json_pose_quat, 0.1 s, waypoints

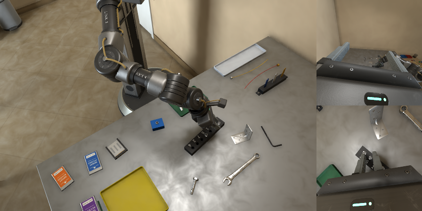R 577 -536 47, 45 23 -86, 44 -90 0, 20. L 423 -104 547, 70 -72 -7, -72 -69 -3, 110. Camera 637 -1060 862, -30 52 -80, 92 38 -9
{"right": {"position": [0.577, -0.536, 0.047], "rotation": [0.061, -0.940, -0.220, -0.255], "gripper": 0.020}, "left": {"position": [0.423, -0.104, 0.547], "rotation": [0.255, 0.669, -0.296, 0.633], "gripper": 0.110}}

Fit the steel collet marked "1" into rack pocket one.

{"right": {"position": [0.577, -0.536, 0.037], "rotation": [0.060, -0.940, -0.221, -0.255]}, "left": {"position": [0.423, -0.103, 0.547]}}
